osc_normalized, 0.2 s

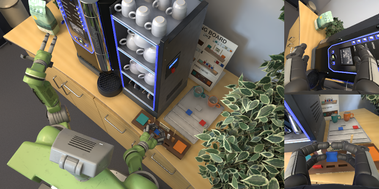R 443 -108 108, 91 -14 -40, -20 -97 -12, 2, tips 18 -12 126, 18 6 124, -18 21 130, -18 -21 130. L 442 524 441, 74 50 -44, 60 -20 78, 126, tips 18 74 147, 18 -74 147, -18 -74 147, -18 74 147. Base. Camera -19 -275 1493, 39 23 -89, 47 -88 -2

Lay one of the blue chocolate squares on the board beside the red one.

[-0.018, 0.063, -0.138, -0.005, -0.095, 0.009, 1.00, 0.000, 0.011, -0.005, 0.000, -0.009, -0.006, 0.000, -0.013, -0.013, 0.000, 0.013, -0.006, 0.002, 0.000, -0.001, 0.000, 0.000, 0.000, -1.00, 0.000, 0.000, 0.000, 0.000, 0.000, 0.000, 0.000, 0.000, 0.000, 0.000, 0.000, 0.000, 0.000, 0.000, 0.000]
